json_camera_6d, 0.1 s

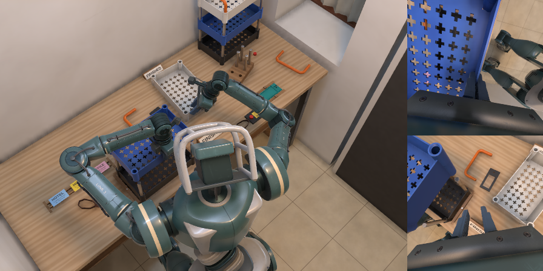R -42 -111 1747, -50 45 74, 4 -84 54, 27. L -146 77 1595, -1 55 83, 67 62 -40, 3. Base. Camera 2317, 1 -55 -84
{"right": {"position": [-0.042, -0.111, 1.747], "rotation": [-0.865, -0.299, -0.402, 0.038, -0.839, 0.542], "gripper": 0.027}, "left": {"position": [-0.146, 0.077, 1.595], "rotation": [0.743, -0.552, 0.379, 0.670, 0.625, -0.402], "gripper": 0.003}, "base": [0.000, 0.000, 0.000]}

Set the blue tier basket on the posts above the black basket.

{"right": {"position": [-0.042, -0.111, 1.747], "rotation": [-0.865, -0.299, -0.402, 0.038, -0.839, 0.542], "gripper": 0.027}, "left": {"position": [-0.141, 0.082, 1.602], "rotation": [0.746, -0.554, 0.370, 0.666, 0.630, -0.399], "gripper": 0.000}, "base": [0.000, 0.000, 0.000]}
